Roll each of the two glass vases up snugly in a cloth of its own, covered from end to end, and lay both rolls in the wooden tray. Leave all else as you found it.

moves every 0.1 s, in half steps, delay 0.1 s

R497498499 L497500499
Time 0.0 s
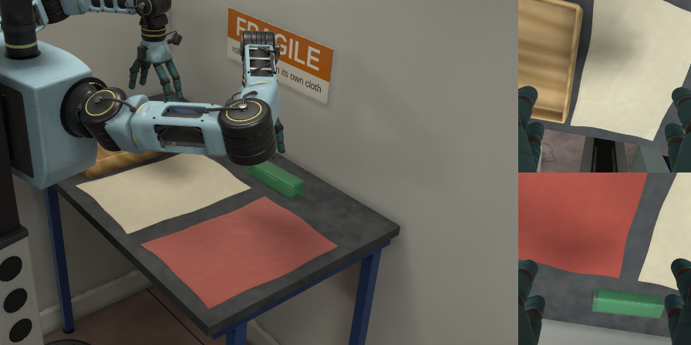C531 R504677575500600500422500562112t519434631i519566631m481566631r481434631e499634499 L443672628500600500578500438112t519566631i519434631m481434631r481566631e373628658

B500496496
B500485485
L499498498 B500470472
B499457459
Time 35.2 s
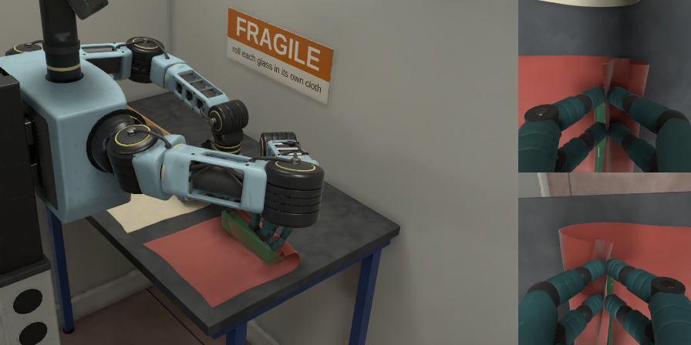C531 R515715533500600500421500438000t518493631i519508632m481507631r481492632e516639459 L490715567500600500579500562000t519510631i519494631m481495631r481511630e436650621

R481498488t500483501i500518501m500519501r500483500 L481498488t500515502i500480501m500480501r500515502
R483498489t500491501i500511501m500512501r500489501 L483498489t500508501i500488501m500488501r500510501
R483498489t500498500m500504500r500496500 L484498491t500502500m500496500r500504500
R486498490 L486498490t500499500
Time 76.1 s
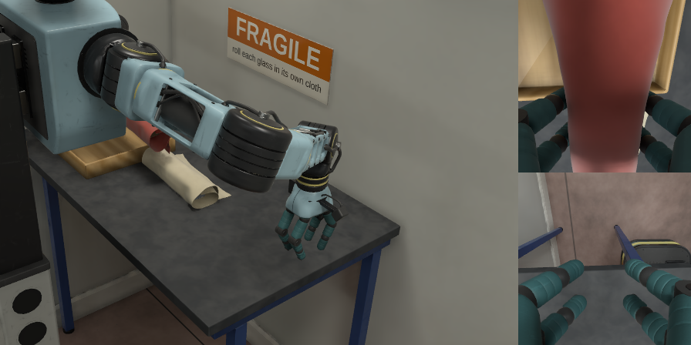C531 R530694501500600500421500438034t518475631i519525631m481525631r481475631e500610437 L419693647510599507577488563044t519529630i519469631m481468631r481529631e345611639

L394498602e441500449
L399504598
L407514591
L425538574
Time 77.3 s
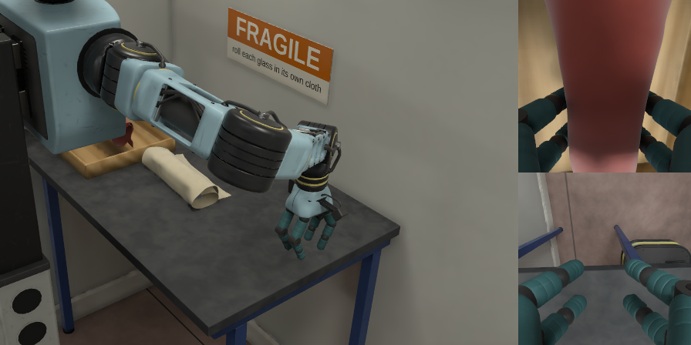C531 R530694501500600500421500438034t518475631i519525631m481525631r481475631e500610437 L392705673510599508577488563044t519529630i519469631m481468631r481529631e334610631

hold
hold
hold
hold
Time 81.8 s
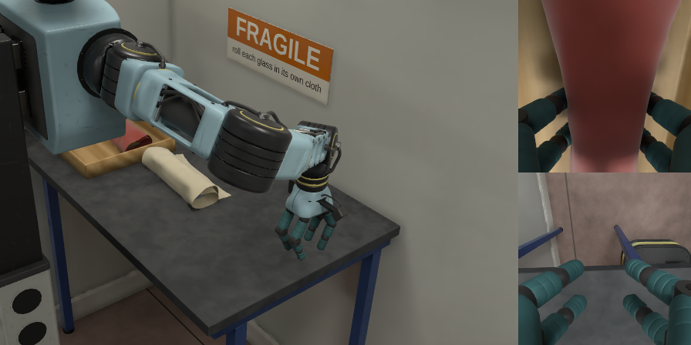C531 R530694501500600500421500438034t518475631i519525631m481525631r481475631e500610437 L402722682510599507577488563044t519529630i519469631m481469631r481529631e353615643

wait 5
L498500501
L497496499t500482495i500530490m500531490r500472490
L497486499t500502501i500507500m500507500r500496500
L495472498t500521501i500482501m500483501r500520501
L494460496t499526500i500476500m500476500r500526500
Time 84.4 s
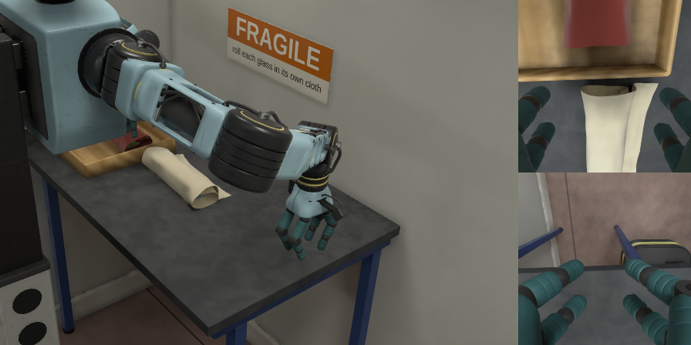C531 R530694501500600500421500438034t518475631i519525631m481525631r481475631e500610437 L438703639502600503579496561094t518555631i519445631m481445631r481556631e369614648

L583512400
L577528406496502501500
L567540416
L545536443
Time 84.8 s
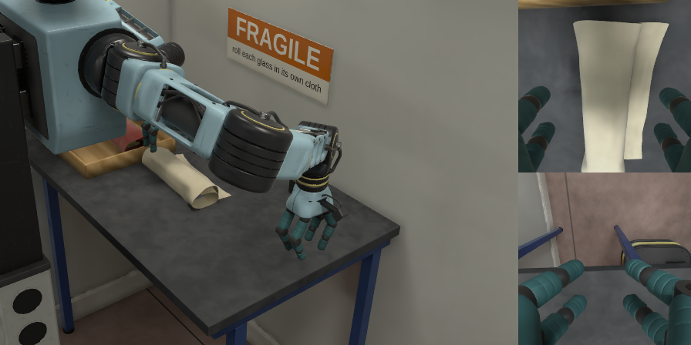C531 R530694501500600500421500438034t518475631i519525631m481525631r481475631e500610437 L453705622500600501580500560094t518555631i519445631m481445631r481556631e388617648

hold
hold
hold
hold
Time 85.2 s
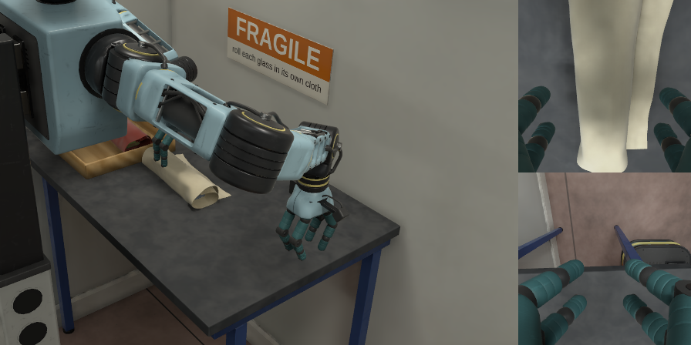C531 R530694501500600500421500438034t518475631i519525631m481525631r481475631e500610437 L459710615500600500580500559094t518555631i519445631m481445631r481556631e397621646

L498500501
L500512500
L498532501
L498550501
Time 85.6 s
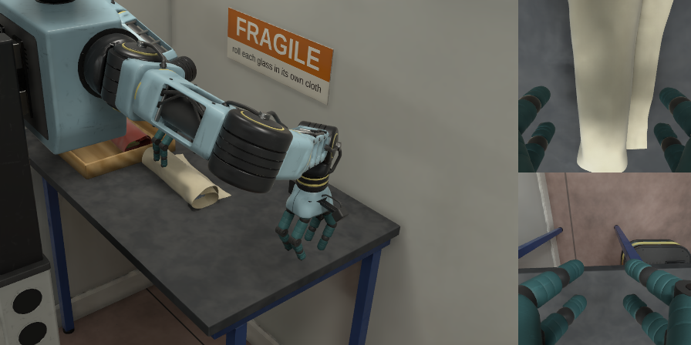C531 R530694501500600500421500438034t518475631i519525631m481525631r481475631e500610437 L459710615500600500580500559094t518555631i519445631m481445631r481556631e397621646

L496556499
L497556499
L496554499
L498544501
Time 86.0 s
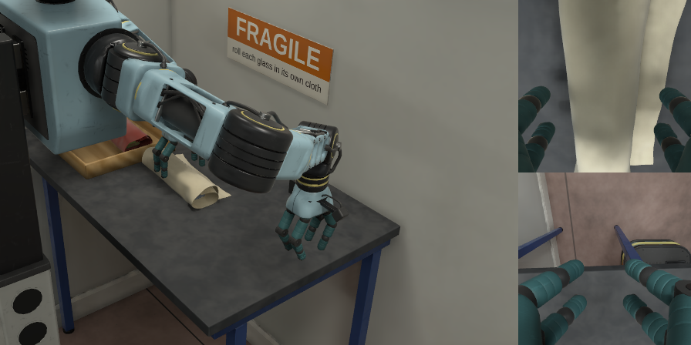C531 R530694501500600500421500438034t518475631i519525631m481525631r481475631e500610437 L459719615500600500580500559094t518555631i519445631m481445631r481556631e399625645

L498528501
hold
hold
hold
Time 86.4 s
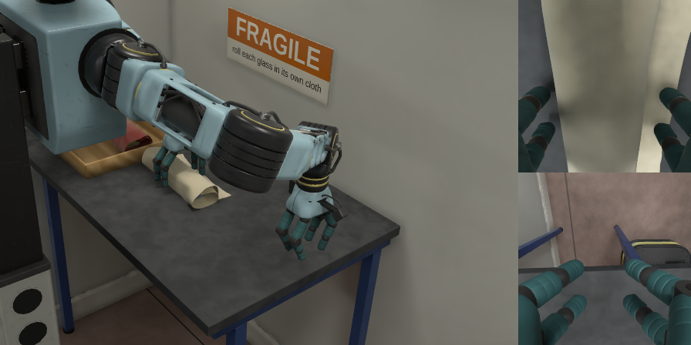C531 R530694501500600500421500438034t518475631i519525631m481525631r481475631e500610437 L459725615500600500581500559094t518555631i519445631m481445631r481556631e400628643

Lt500493500i500506500m500506500r500493500
Lt500487500i500512500m500513500r500487500
Lt500488500i500512500r500487500
Lt500488500i500512500m500512500r500488500
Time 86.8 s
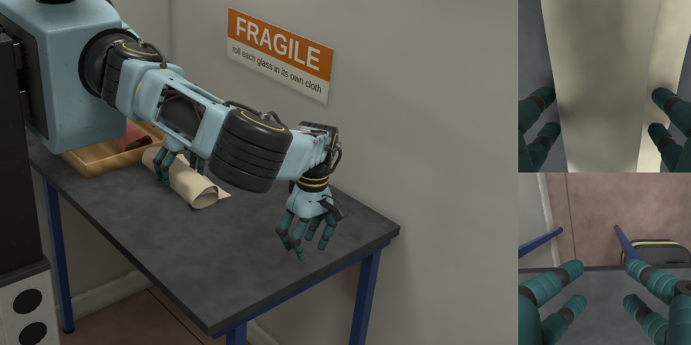C531 R530694501500600500421500438034t518475631i519525631m481525631r481475631e500610437 L459725615500600500580500559077t518546631i519452631m481452631r481547631e400628643

Lt500488500i500512500m500512500r500488500
Lt500488500i500512500m500512500r500488500
Lt500489500i500512500m500512500r500488500
Lt500495500i500510500m500506500r500495500
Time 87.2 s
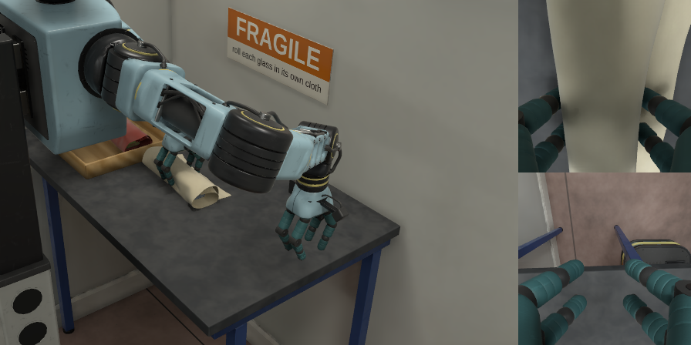C531 R530694501500600500421500438034t518475631i519525631m481525631r481475631e500610437 L459725615500600500580500559053t518533631i519464631m481464631r481535631e400628643

Lt500496500i500505500m500505500r500495500
Lt500499500i500501500m500505500r500495500
Li500501499
hold
Lt500494498i500509498m500508498r500492498
Lt500485496i500523494m500522494r500478493
Lt500477493i500535488m500535488r500466487
Lt500475491i500538485m500538485r500463484
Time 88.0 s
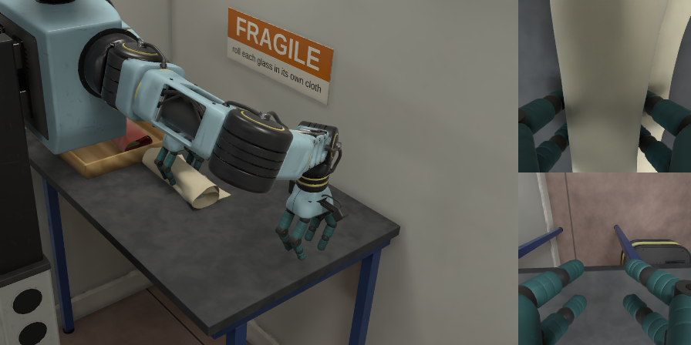C531 R530694501500600500421500438034t518475631i519525631m481525631r481475631e500610437 L459725615500600500580500559045t518529631i519468631m481468631r481529631e400628643

hold
L497498499r500464485
L497492499t500476492
L497470499e500480506
L498440501
L498410501
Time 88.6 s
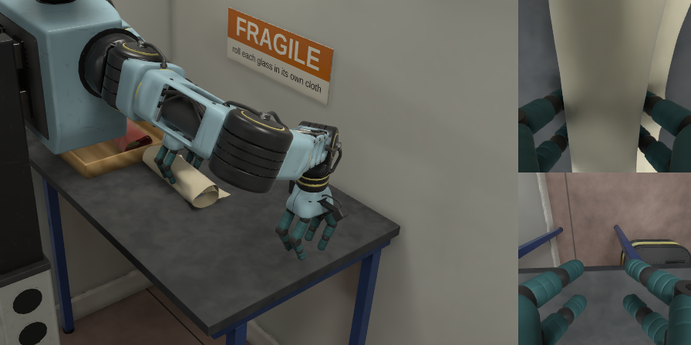C531 R530694501500600500421500438034t518475631i519525631m481525631r481475631e500610437 L459724615500600500580500559045t518529631i519467631m481468631r481529631e400628644

L497388499
L494382500
L487384505
L468404516
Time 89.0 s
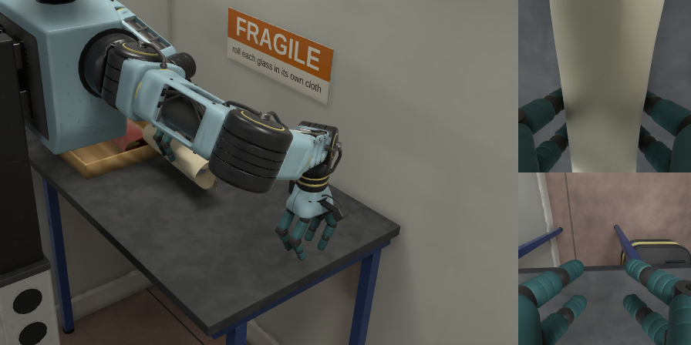C531 R530694501500600500421500438034t518475631i519525631m481525631r481475631e500610436 L458705615501600500580499559045t518529631i519467631m481468631r481529631e396620647

L446426526
L416456539501498502500
L395478551
L378494557501496502500
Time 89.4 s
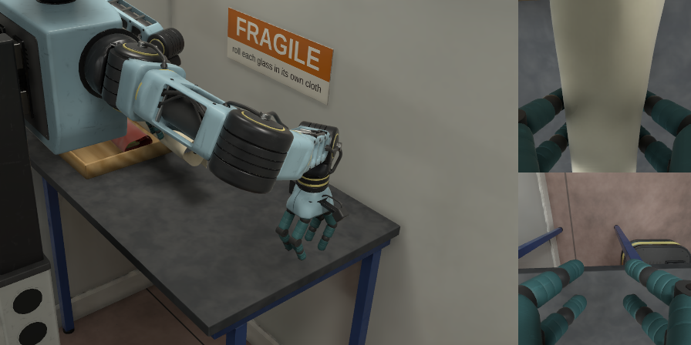C531 R530694501500600500421500438034t518475631i519525631m481525631r481475631e500610436 L449693620500600500580499560045t518529631i519467631m481468631r481529631e385613649

L375498560
L372500559498496501500
L374500558
L374498558
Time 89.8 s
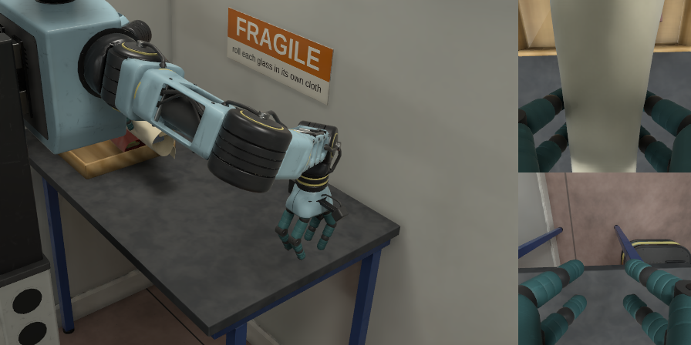C531 R530694501500600500421500438034t518475631i519525631m481525631r481475631e500610436 L428693630501600500579499561045t518529631i519467631m481468631r481529631e361612646

L374498558501498502500
L375498560e387494417
L375498560501496502500
L376498558
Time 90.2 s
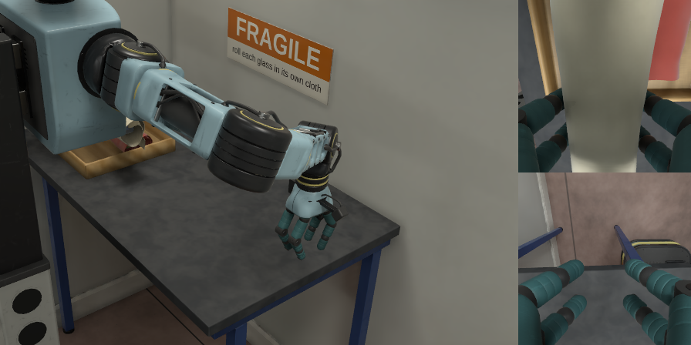C531 R530694501500600500421500438034t518475631i519525631m481525631r481475631e500610437 L408693640500600500578500562045t518529631i519467631m481468631r481529631e339610635

L376502556
L387510552501498502500
L400526547e465494449
L424552536e486498479
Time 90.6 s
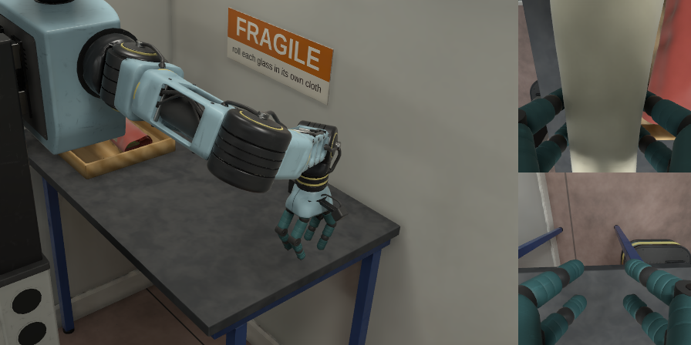C531 R530694501500600500421500438034t518475631i519525631m481525631r481475631e500610437 L388694650500600500577500563045t518529631i519468631m481468631r481529631e325609620

L448572525e503506503
L469560513
hold
hold
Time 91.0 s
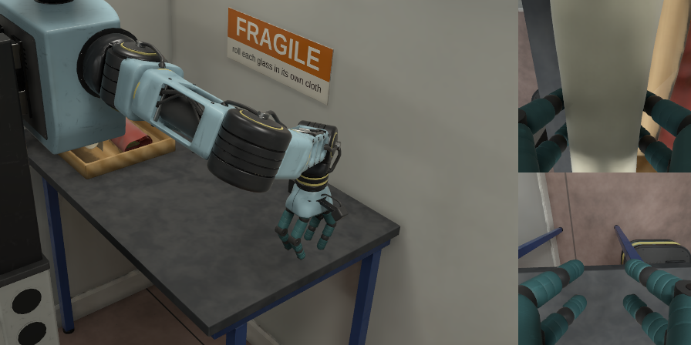C531 R530694501500600500421500438034t518475631i519525631m481525631r481475631e500610437 L379705654500600500577500563045t518529631i519468631m481468631r481529631e324609619

L499498496
hold
hold
hold
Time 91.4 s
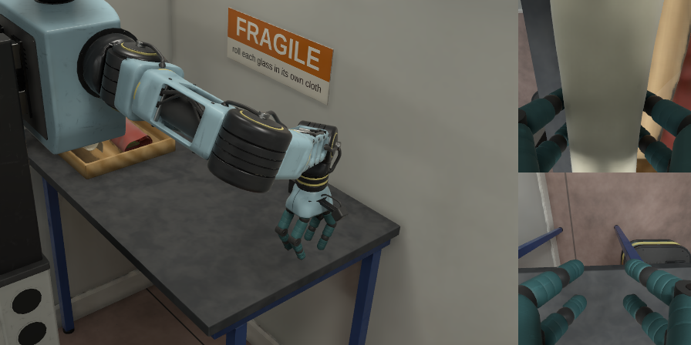C531 R530694501500600500421500438034t518475631i519525631m481525631r481475631e500610437 L379705654500600500577500563045t518529631i519468631m481468631r481529631e324609619

hold
L501498497
L503498497
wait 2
L499496498
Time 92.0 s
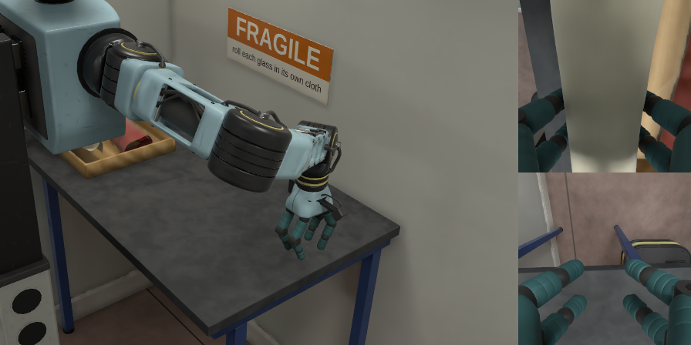C531 R530694501500600500421500438034t518475631i519525631m481525631r481475631e500610437 L379706654499600500577500563045t518529631i519468631m481468631r481529631e325609620

hold
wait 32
L501520497
L504542501
L511552507
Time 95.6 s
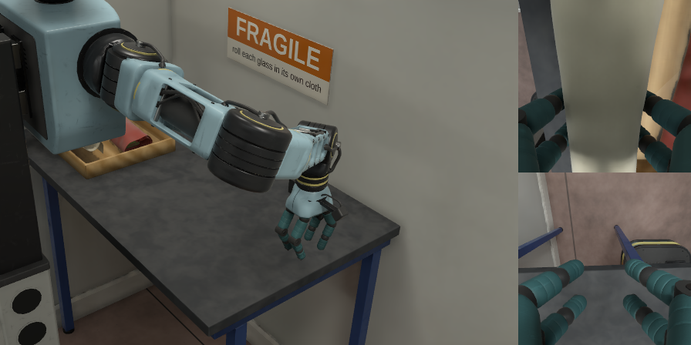C531 R530694501500600500421500438034t518475631i519525631m481525631r481475631e500610437 L379707654499600500577500564045t518529631i519468631m481468631r481529631e325609620

L521546516
L529538521
L532536523
L532534524
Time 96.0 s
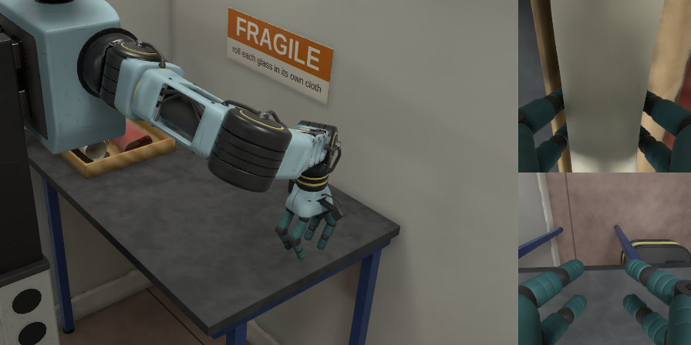C531 R530694501500600500421500438034t518475631i519525631m481525631r481475631e500610437 L383716657499600500577501563045t518529631i519468631m481468631r481529631e331611628

L530532523
L524528519
L517524511
L508514505
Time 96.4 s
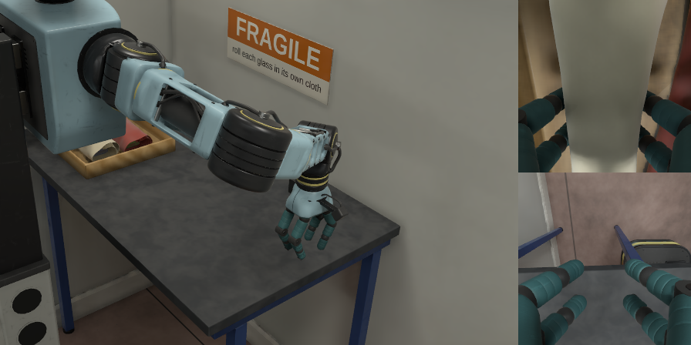C531 R530694501500600500421500438034t518475631i519525631m481525631r481475631e500610437 L388722661499600500577501563045t518529631i519468631m481468631r481529631e339612635

hold
hold
hold
hold
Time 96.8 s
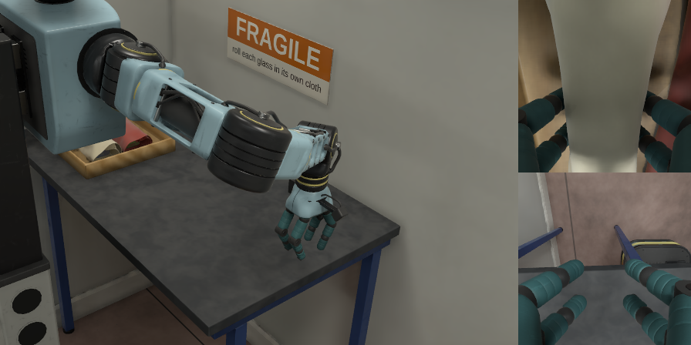C531 R530694501500600500421500438034t518475631i519525631m481525631r481475631e500610437 L388723661500600500577500563045t518529631i519467631m481468631r481529631e342613637

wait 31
Li500538486m500537486
L499494498t500485496i500527492m500527492r500475492
L499482498t500503500i500505499m500505499r500498499
L500470500t500516501i500489500m500489500r500515500
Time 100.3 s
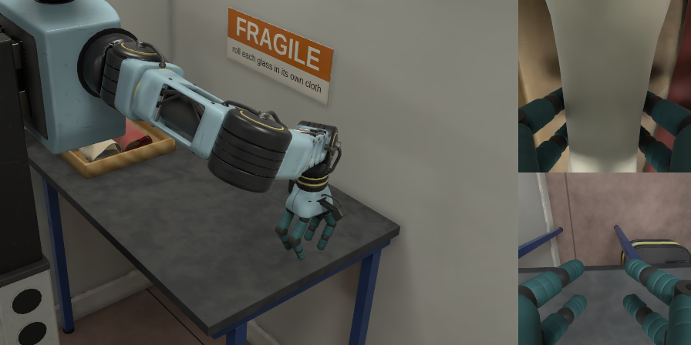C531 R530694501500600500421500438034t518475631i519525631m481525631r481475631e500610437 L389723661500600500577500563045t518529631i519467631m481467631r481529631e342613637

L500460500t500518501i500485500m500485500r500518500
L499454498t500514500i500485500m500484499r500517500
L499436498t500505500i500493500m500492500r500508500e465486474
L497416499m500498500r500502500e458482466
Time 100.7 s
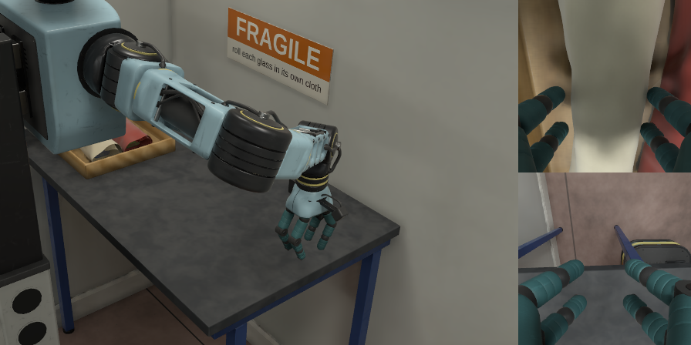C531 R530694501500600500421500438034t518475631i519525631m481525631r481475631e500610437 L389717661500600500577500564074t518546632i519456631m481455631r481544631e338612634

L497398499t500499500m500501500
L497392497r500499500
L499390498
L499398498
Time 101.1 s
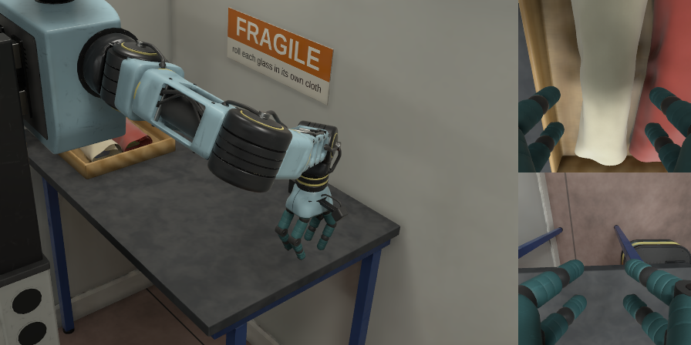C531 R530694501500600500421500438034t518475631i519525631m481525631r481475631e500610437 L389704661500600500577500564077t518547631i519454631m481453631r481547631e331609628

L499426498
hold
hold
hold
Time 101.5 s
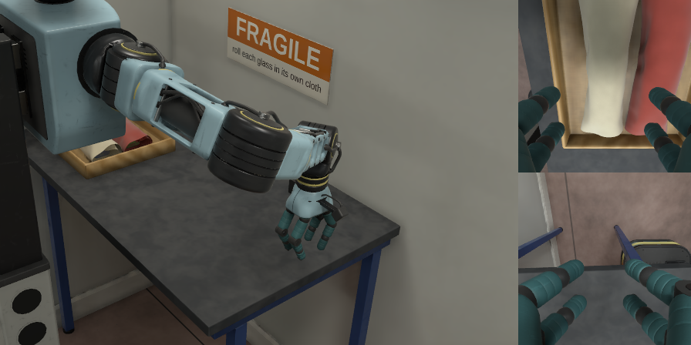C531 R530694501500600500421500438034t518475631i519525631m481525631r481475631e500610437 L389689661500600501577500563076t518546631i519454631m481454631r481546631e327608623

hold
hold
hold
hold
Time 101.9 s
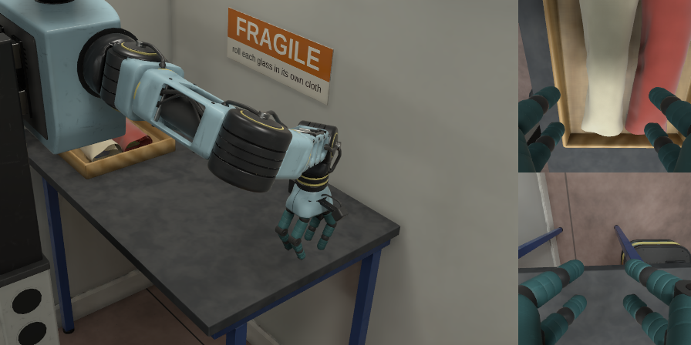C531 R530694501500600500421500438034t518475631i519525631m481525631r481475631e500610437 L389688661500600500577500563076t518546631i519454631m481454631r481546631e327608623

hold
hold
hold
hold
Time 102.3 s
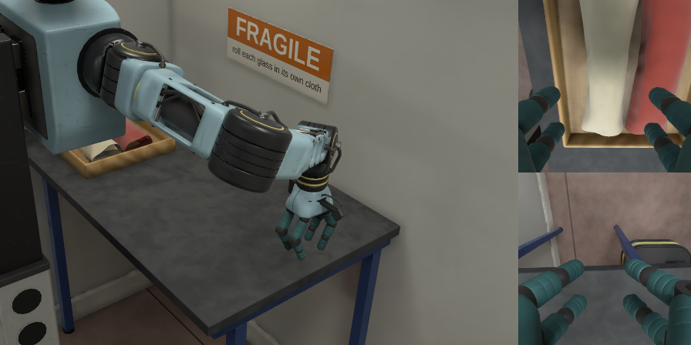C531 R530694501500600500421500438034t518475631i519525631m481525631r481475631e500610437 L389688661500600500577500564076t518546631i519454631m481454631r481546631e327608623

hold
hold
hold
hold
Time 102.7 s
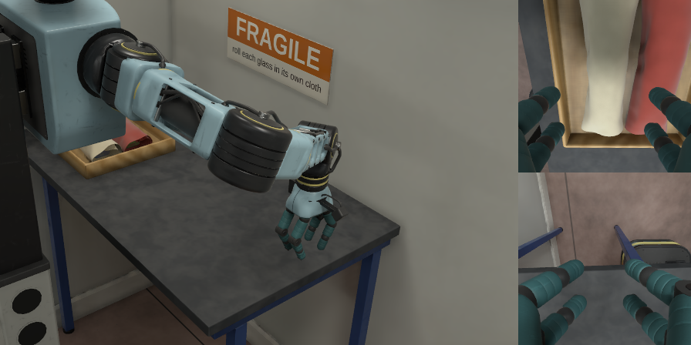C531 R530694501500600500421500438034t518475631i519525631m481525631r481475631e500610437 L389688661500600500577500564076t518546631i519454631m481454631r481546631e327608623

done
